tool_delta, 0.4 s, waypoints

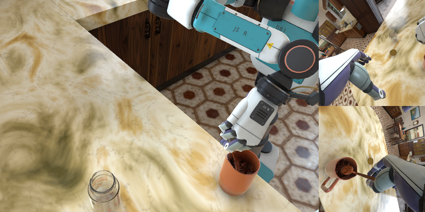R 188 484 355, -31 90 29, -40 15 -90, 7, tips 15 37 122, 23 60 122, 6 56 122, -8 29 64, -17 31 57. L 266 373 127, 0 100 0, 98 0 19, 93, tips 15 10 122, 21 -103 119, 4 -105 123, -13 -106 119, -28 -102 98. Camera 658, 5 73 68, 100 -6 0

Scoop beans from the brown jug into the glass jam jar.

R522503522501509498493t502517493i499490497m500497499r500500498l501500501 L500500500
